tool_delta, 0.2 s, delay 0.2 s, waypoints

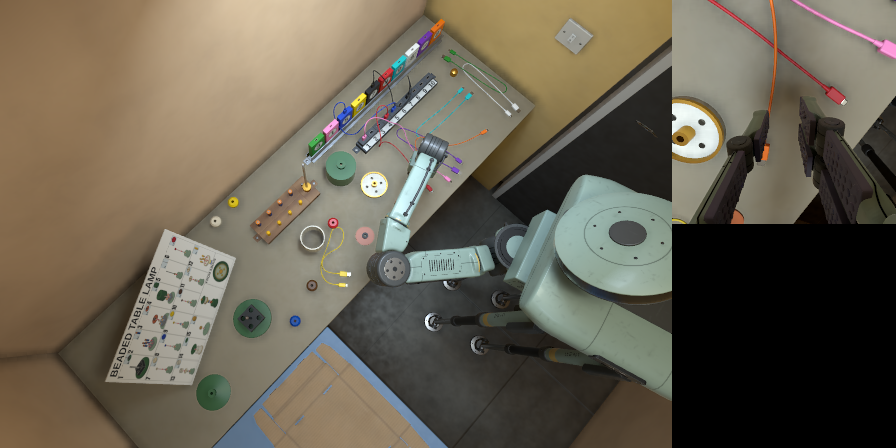R 286 1361 480, 0 100 0, 95 0 -31, 27. Base. Camera 1440, 1 97 23, 100 -1 0

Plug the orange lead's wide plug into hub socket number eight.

R500500500500500500500 B505543500
